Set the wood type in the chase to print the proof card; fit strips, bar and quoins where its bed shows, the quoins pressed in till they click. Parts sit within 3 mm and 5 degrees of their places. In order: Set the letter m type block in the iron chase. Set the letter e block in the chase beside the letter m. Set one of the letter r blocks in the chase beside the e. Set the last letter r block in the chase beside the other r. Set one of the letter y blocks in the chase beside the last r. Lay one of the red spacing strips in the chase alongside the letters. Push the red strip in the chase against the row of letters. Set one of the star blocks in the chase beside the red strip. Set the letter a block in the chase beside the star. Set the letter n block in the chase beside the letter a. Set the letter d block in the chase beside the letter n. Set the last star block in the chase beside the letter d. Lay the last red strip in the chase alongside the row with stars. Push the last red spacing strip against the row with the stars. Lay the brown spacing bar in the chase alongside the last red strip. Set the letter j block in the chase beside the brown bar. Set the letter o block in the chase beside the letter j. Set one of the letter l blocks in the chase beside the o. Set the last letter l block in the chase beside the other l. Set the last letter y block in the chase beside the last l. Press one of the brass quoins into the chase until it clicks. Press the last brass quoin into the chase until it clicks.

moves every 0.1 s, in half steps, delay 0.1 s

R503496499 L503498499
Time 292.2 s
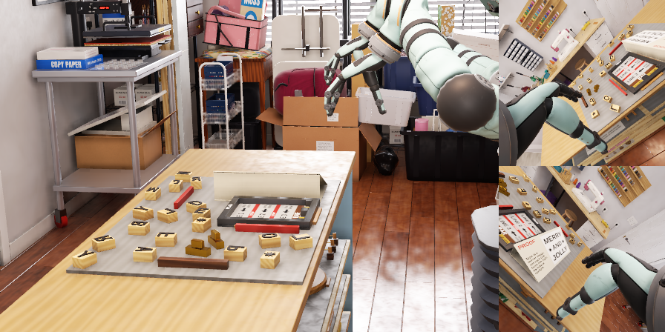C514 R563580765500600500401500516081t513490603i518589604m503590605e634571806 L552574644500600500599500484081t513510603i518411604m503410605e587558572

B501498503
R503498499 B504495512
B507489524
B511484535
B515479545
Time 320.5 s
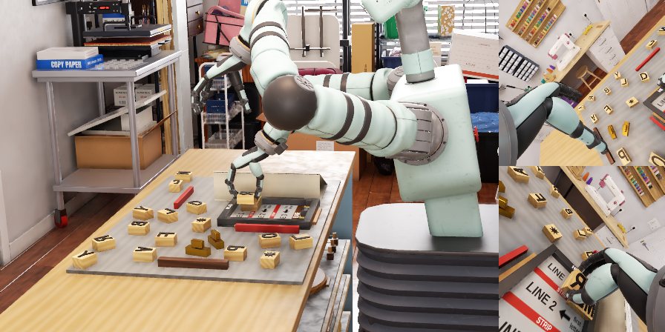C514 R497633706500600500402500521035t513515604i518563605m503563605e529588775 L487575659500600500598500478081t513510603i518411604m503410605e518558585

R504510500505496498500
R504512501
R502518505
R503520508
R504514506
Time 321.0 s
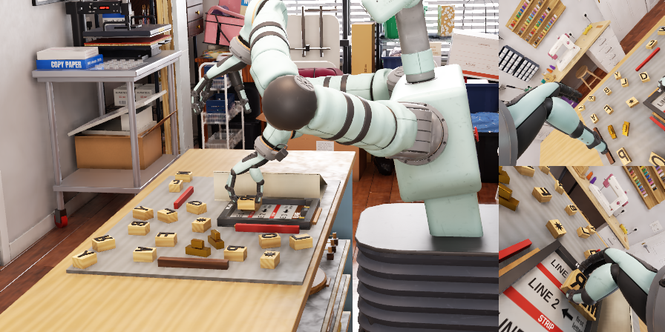C514 R497638706502600503402501519035t513515604i518563605m503563605e530591775 L487575659500600500598500478081t513510603i518411604m503410605e518558585

R505506504
R503500503
hold
hold
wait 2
R502498501t500508499i500495499m500496499 L490502503500496500500t500498501i500502501m500503500
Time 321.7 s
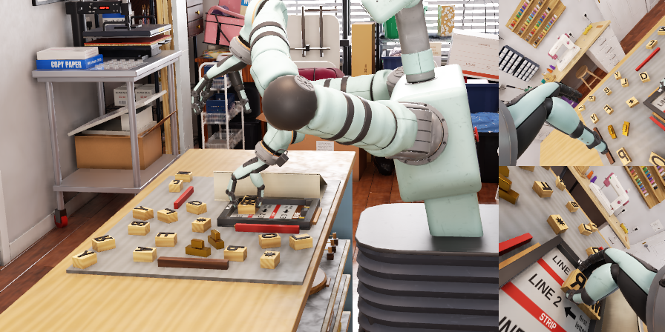C514 R497640707502600503402501519035t513514604i518563605m503563605e530592776 L487575659500600500598500478081t513510603i518411604m503410605e518558585

R504500501t500503500i500498500m500499500 L471512502500488500500t500492501i500508501m500508500
Rt500499500i500501500m500501500 L434538504500476500500t500489501i500511501m500512500
R502496501t500499500i500502500m500502500 L397566505500464500500t500488500i500512500m500512500
R501488503t500498500i500502500m500502500 L369596505499454502500t500495501i500502500m500501500
R499474508t500498500i500502500m500502500 L359622505499448502500t501478499i500513500m500507499e446578561
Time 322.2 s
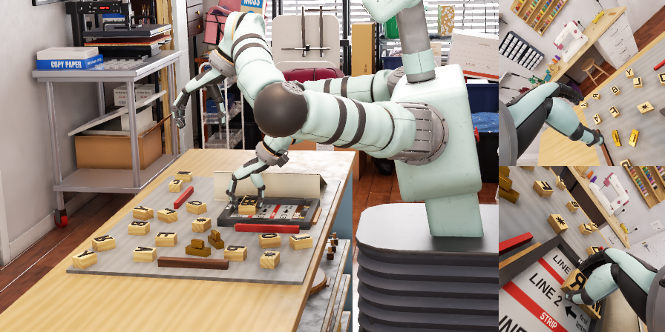C514 R497640707502600503402501519039t513513604i518564605m503564606e530592776 L469586660501600500600499500062t513498605i518424605m504423605e510566593

R493444534499494502500t500495500i500506500m500506500 L357646504499446502500t500496500i500504500m500505500
R485418567499486502500t500495500i500507500m500507500 L359660505499448504500t500487499i500509500m500506500
R476414605498478499500e562486599 L367656506500452506500t499506500i500498500m500501501
R467428633496472499500 L383640504500456506500
R463456644496470500500 L422594502499470504500t500507500
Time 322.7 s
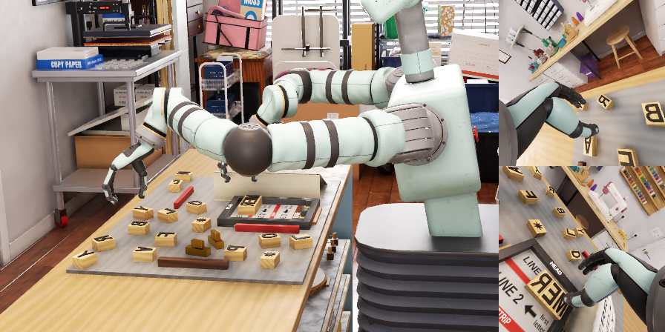C514 R492623724501600502400501506051t513508604i518572605m503571606e543586796 L430626660502600501589498546047t513488605i518430606m504428605e499589617

R465480639497472503500 L461546502499484504500
R476492605499480502500 L485516501
R486496563502488501500 L499502497500498504500
R492498525502494501500
R498498506 L501498496
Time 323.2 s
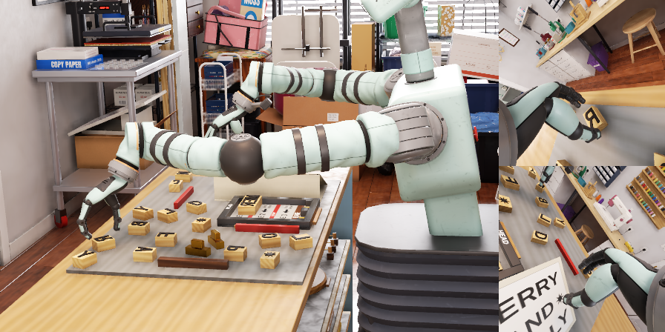C514 R485619753500600500401500487052t513507604i518572605m503572606e558589809 L422636661500600500583500556053t513493605i518428606m504427606e498592624

hold
hold
hold
hold
R501496496 L504494500
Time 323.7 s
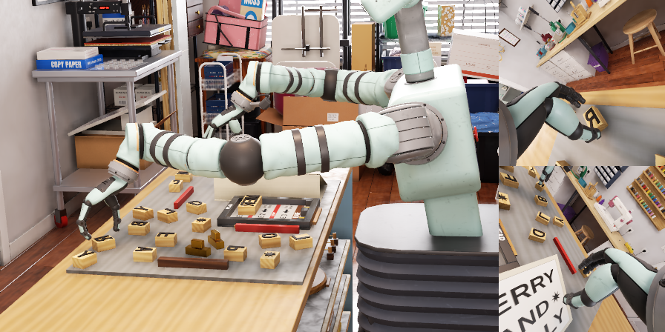C514 R484619753500600500401500487052t513507604i518572605m503572606e558589809 L421637661500600500583500556053t513493605i518428606m504427606e498592624

R502498494 L505492498
hold
hold
L503510499m500501500
L502524501t500496500i500504500m500505500
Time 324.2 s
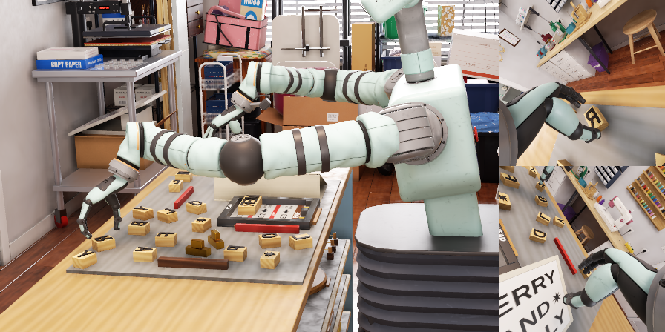C514 R484619752500600500401500487052t513507604i518572605m503572606e558589809 L422636661500600500583500556053t513493605i518428606m504427606e498592624

L502522501
L503512499m500505500
Lt500496500i500505500m500506500
Lm500506500
Lt500496500i500506500m500506500
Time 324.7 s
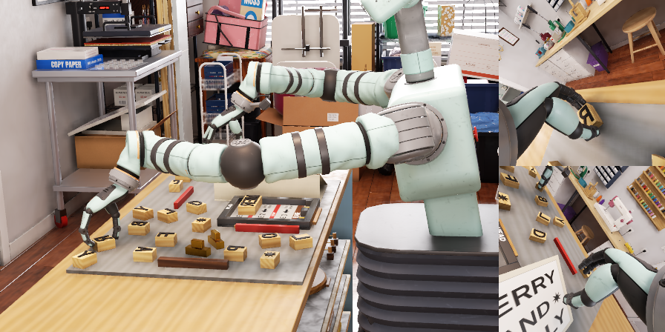C514 R484619752500600500401500487052t513507604i518572605m503572606e558589809 L421641661500600500583500556041t513489605i518434606m504435606e498594624

Lt500496500i500506500m500506500
Lt500500499i500507499m500501499
L504496500t500497499i500503499m500502499
L510482502500502500500t500492499i500504499m500502499
L519468505500506500500t501487499i500505499m500504499
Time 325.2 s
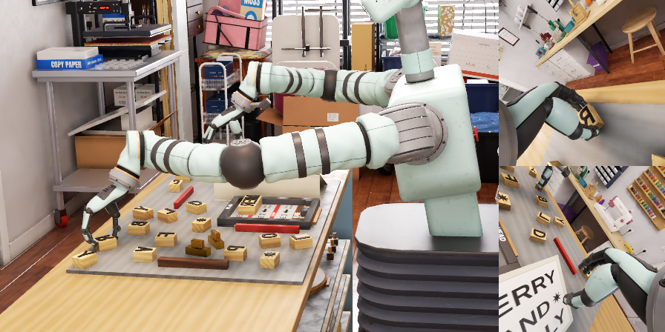C514 R484619752500600500401500487052t513507604i518572605m503572606e558589809 L422641661500600500583500556037t513489604i518439605m504439605e498593624

L546460520500514500500t501487499i500506499
L572458535500520500500i500507499m500505499
L597472548500528500500
L617488558501536498500e507496466
L625496564501538498500e505496476
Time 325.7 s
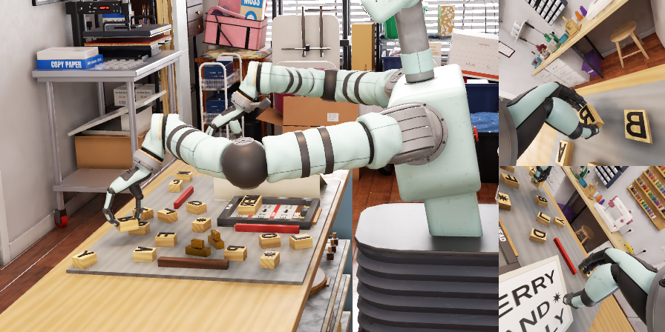C514 R485619752500600500401500487052t513507604i518572605m503572606e558589809 L439632670499600500592501539036t513487605i518439606m504439606e500591613

L627498565499540497500
L627500565499540497500
L627498565501538498500
L627498565501538496500
L624498563500538496500
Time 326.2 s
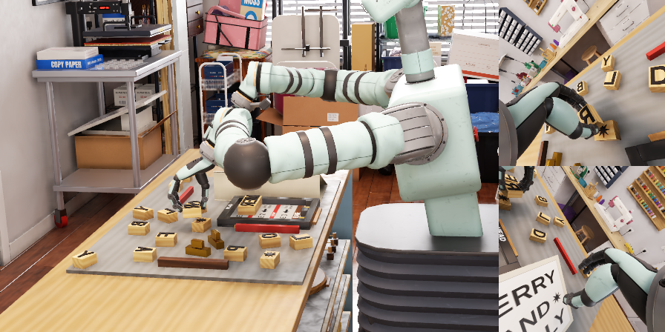C514 R484619752500600500401500487052t513507604i518572605m503572606e558589809 L473633688499600500600501503035t513487605i518439606m504439606e500590615

L606496554499534497500
L587496542501526498500
L556498526501516498500
L527500513501508498500
L511498504
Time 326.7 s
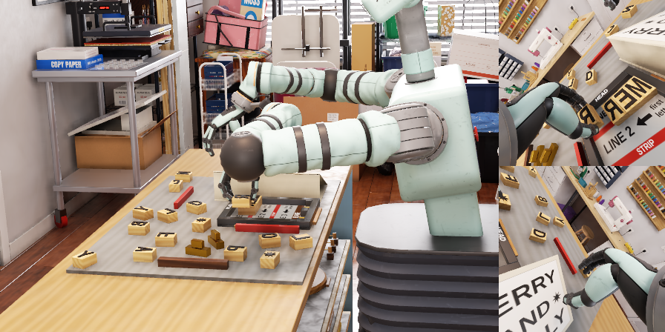C514 R485619753500600500401500487052t513507604i518572605m503572606e558589809 L495633700500600500598500480035t513487605i518439606m504439606e498590623

hold
hold
hold
L499504497500504500500
L496510499502506501500
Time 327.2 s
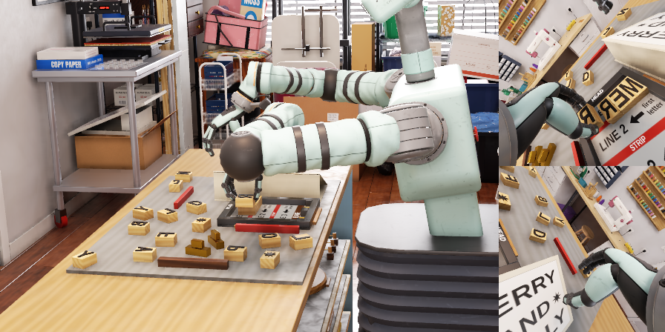C514 R485619753500600500401500487052t513507604i518572605m503572606e558589809 L496633700500600500597500478035t513487605i518439606m504439606e498591623

L498512499
L502514501
L503518503
L504520506
L505516504e505524504
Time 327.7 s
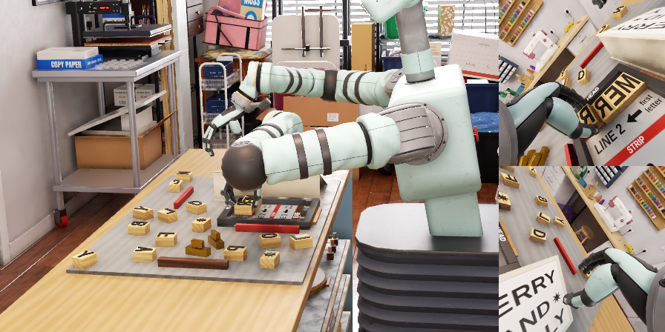C514 R484619752500600500401500487052t513507604i518572605m503572606e558589809 L495638701500600501597500476035t513487605i518439606m504439606e499595623

L504508501
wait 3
L501498498t500494499i500504499m500503499
Lt500499500i500501500m500501500
L503498499t500501500i500499500m500499500
L503496499t500501500i500498500m500498500
L503484499t500502500i500497500m500497500
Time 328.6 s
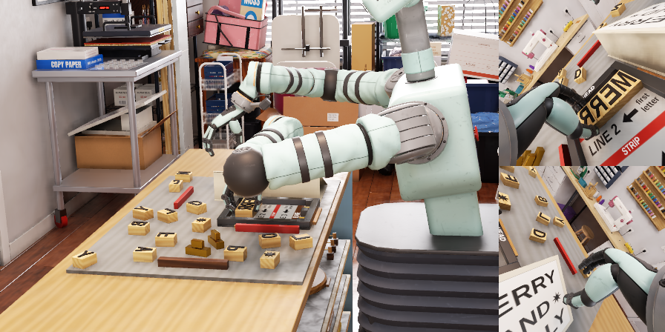C514 R484619752500600500401500487052t513507604i518572605m503572606e558589809 L496640702500600501597500476039t513489605i518438606m503438606e499597623

L498472499t500503500i500497500m500497500
L475470503500506500500t500507500i500490500m500491500
L448474508500514500500t500504500i500492500
L408484511500522500500t500502500
L372494515500528500500
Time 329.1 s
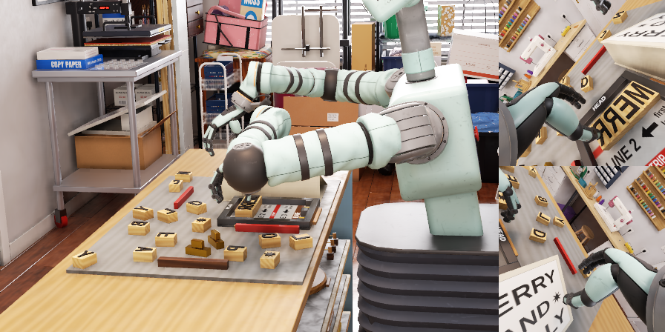C514 R485619753500600500401500487052t513507604i518572605m503572606e558589809 L484634704501600500594499467053t513494605i518428606m503429606e499596621

L355498519500532500500
L353496520501534503500t500499500
R503496499 L357498520501534503500
L367500517502532505500
L408504511502522505500
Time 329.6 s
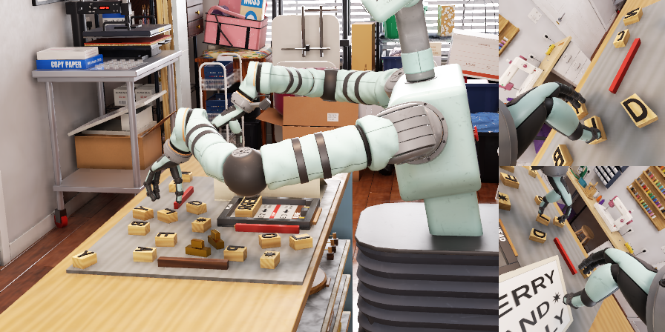C514 R484619752500600500401500487052t513507604i518572605m503572606e558589809 L444635709502600499580498440053t513494605i518428606m503428606e499598631

L448508506501512503500
L478504500
L496498499
L503496499501500503500
hold
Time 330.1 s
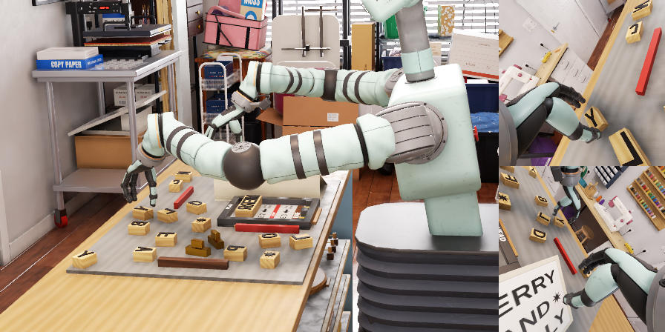C514 R485619752500600500401500487052t513507604i518572605m503572606e558589809 L437636710500600500576500435053t513494605i518428606m503428606e499598636

L503500499t500498500i500502500m500503500
L503512499t500496500i500504500m500505500
L503522499t500496500m500505500
L503520497t500496500i500504500m500506500
L503512497t500496500i500505500m500506500
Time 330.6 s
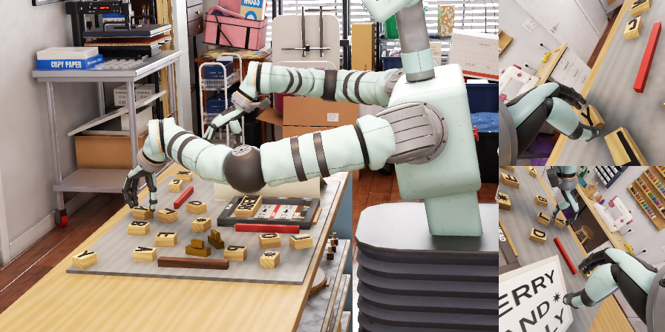C514 R484619752500600500401500487052t513507604i518572605m503572606e558589809 L437640710500600500576500435044t513490605i518432606m503434606e500600636

Lt500496500i500505500m500506500
L503498499t500496500i500505500m500506500
Lt500501500i500506500m500501500
Li500506500
Lt500497499i500502499m500503499
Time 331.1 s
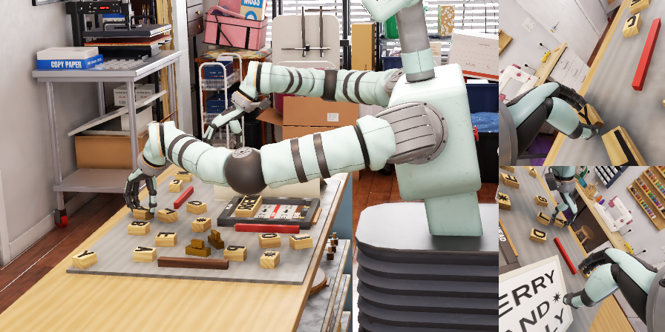C514 R484619752500600500401500487052t513507604i518572605m503572606e558589809 L437641710500600500576500435038t513489605i518439606m503438606e500600636

L503494497t500490499i499503499m500504499
L503482497t501486498i499505498m500505498
L505468498
L517456494502496501500i500507499m500505499
L537450489502492501500
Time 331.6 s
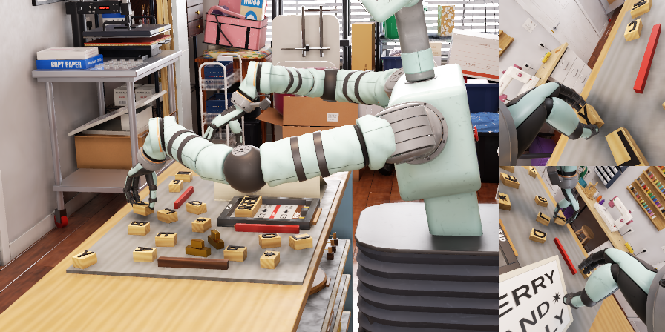C514 R484619753500600500401500487052t513507604i518572605m503572606e558589809 L438635710500600500577500436035t513487604i517439605m503439605e499598634

L571466478500484500500
L601486471498476499500
L619496465498472499500
L624498462501470498500
L626500463499470497500
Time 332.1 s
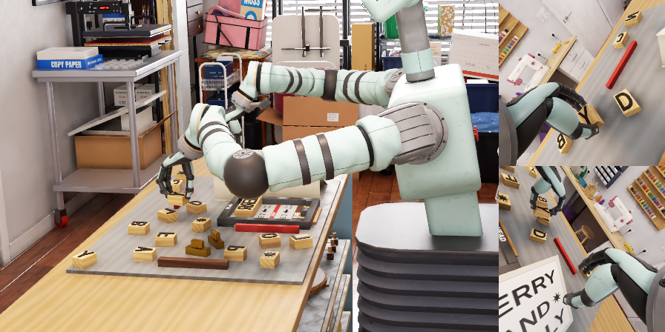C514 R485619752500600500401500487052t513507604i518572605m503572606e558589809 L465631702499600501589501455035t513487604i518439605m503439606e500598618

L625498465499470497500e499476480
L617498468499472497500
L601500471499474497500
L570502480499482497500
L539504489499490497500
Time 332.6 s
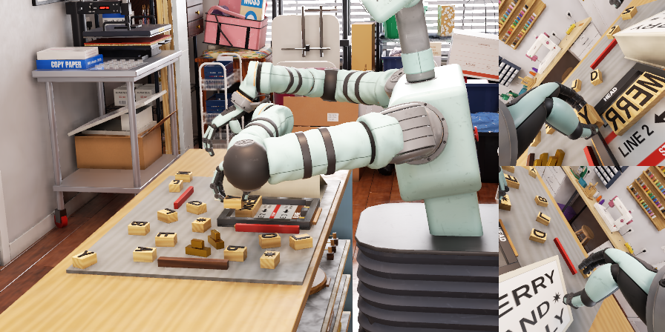C514 R485619752500600500401500487052t513507604i518572605m503572606e558589809 L492632695499600501597501477035t513487604i518439605m503439606e499591615

L517504494
hold
hold
L503496499498500499500t499488498m500506498
hold
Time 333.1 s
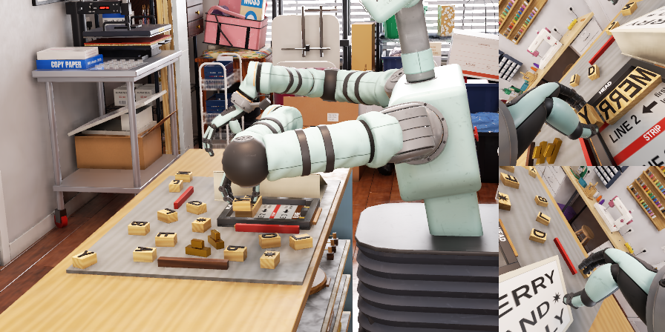C514 R484619752500600500401500487052t513507604i518572605m503572606e558589809 L494633694500600500598500479035t513487604i518439605m503439606e499590616

L503498499
L503498499
hold
L500500500
L497506501498502499500
L499510502496504499500
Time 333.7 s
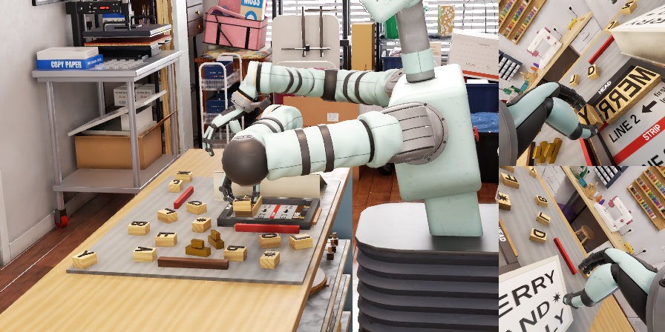C514 R484619752500600500401500487052t513507604i518572605m503572606e558589809 L494633694500600499598500478035t512487604i518439605m503439605e499591617

L502508501
L502504501
L503502503
L503502503
L502504501
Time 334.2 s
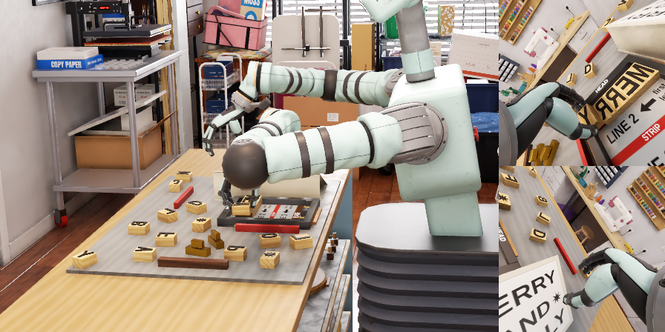C514 R484619752500600500401500487052t513507604i518572605m503572606e558589809 L494636695501600498597499477035t512487604i518439605m503439605e499592618

L501508498
L503514497t501488499
L503514497
L501508498
L501504498
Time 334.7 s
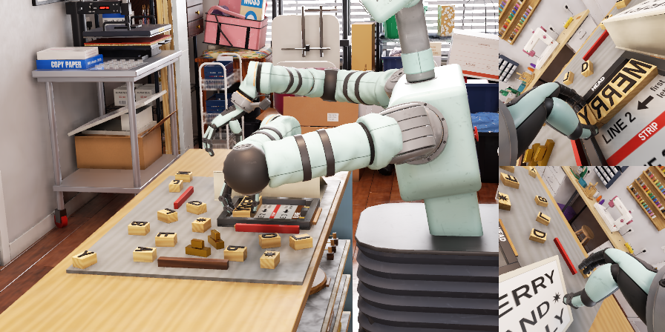C514 R484619752500600500401500487052t513507604i518572605m503572606e558589809 L494639695501600498597499477035t512488605i518439605m503440605e500595617

hold
hold
L503496499
hold
R492496493500502500500t500507500i500495500m500494500 Lt501494499i500503499m500503499
R475496486500510500500t500512500i500489500m500488500 L503498499t499500500i500501500m500501500
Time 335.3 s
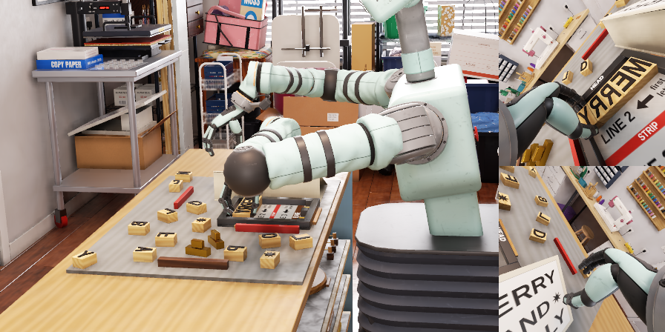C514 R484619752500600500401500488050t513508605i518571605m503571606e557589808 L494640695501600498597499477036t512488605i518439605m503439605e500595617

R450498474500520500500t500512500i500488500m500488500 Lt500501500i500499500m500499500
R425500462500530500500t500502500i500499500m500499500 Lt500501500i500498500m500498500
R410514454501534503500t500506499i500497499m500498499 L500494496t500502500i500497500m500497500
R409536454501534503500t500503500i500496500m500497500 L500484496t500502500i500497500m500497500
R430558464501528503500t500502500i500496500m500497500 L489460485t500507500i500490500m500490500
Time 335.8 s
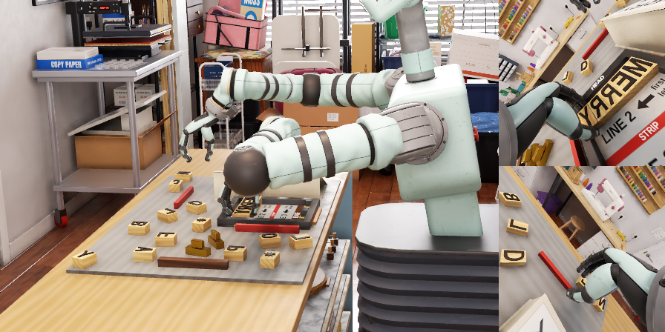C514 R463624742501600500401501514028t513520604i518561605m503561605e539591791 L494639694501600498597499477042t512491605i518436605m503436606e500595617

R465574480501516503500i500499500 L473428466t500504500
R488568491t500501500i500499500m500499500 L453412445t500502500i500494500
R499542497499502502500t500506499i500496499m500497499 L433416424502500501500e526468418
R503520499t500501500i500499500m500499500 L419438410e535490411
Rt500499500 L415466405m501500500e538504418
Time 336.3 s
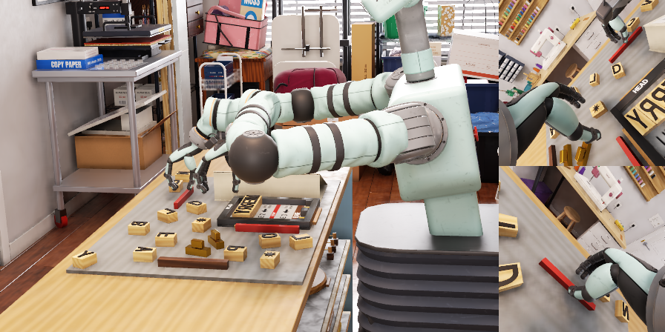C514 R458638740500600500402500522021t513523604i518557605m503558605e536599785 L478620678501600499597499477054t512494605i518428606m503428606e505585598

R503500499 L415486405t501499500
L414496406
L418498412501500503500
L428496420
L447496438
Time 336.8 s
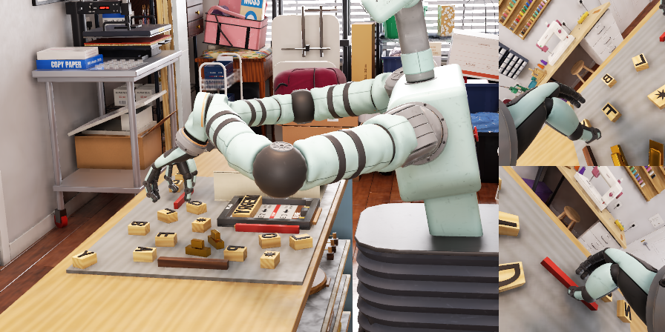C514 R458638739500600500402500522025t513521604i518558605m503558605e536599785 L455618653501600500597499477053t513494605i518428606m504428606e515586583

L469498464
L488498487
L499496497
hold
hold
hold
